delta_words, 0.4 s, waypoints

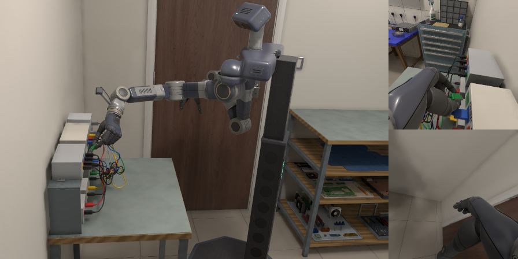R 33 700 2129, 0 100 0, -95 0 30, 96, tips 15 -12 123, 21 106 124, 4 106 125, -13 107 122, -28 104 102. L -327 616 1371, -55 74 -38, -57 0 82, 5, tips 16 -34 124, 15 -61 125, 6 -45 62, -10 -43 56, -22 -42 51. Base. Camera 834, 3 36 93, 100 -8 0

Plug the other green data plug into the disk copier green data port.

R right 0 tipaway 0 L left 7 up 3 near 1 cw 4 close 5t501492498i501508498m500500500r500500500l500500500 B500500500
